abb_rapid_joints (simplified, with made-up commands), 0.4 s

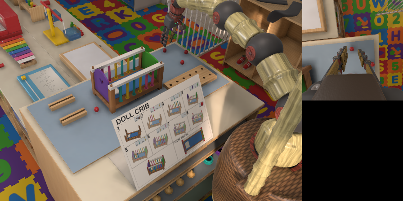R joints 12 69 9 34 4 55 -17, 915 -176 89, 22 1 -97, 4 -100 0, 38. Torso joints 231. Base. Camera -225 736 1037, 58 -42 -70, -55 -84 5
MoveAbsJ [12.3,69.0,9.3,34.1,4.3,54.7,-16.9], v10, fine, tool0;
g_MoveTo 37.6;
Set_torso [231.0];
Set_base [0.0,0.0,0.0];

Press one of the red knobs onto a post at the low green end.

MoveAbsJ [12.5,70.2,9.5,33.6,4.5,53.4,-16.4], v40, fine, tool0;
Set_base [0.0,-0.2,0.0];
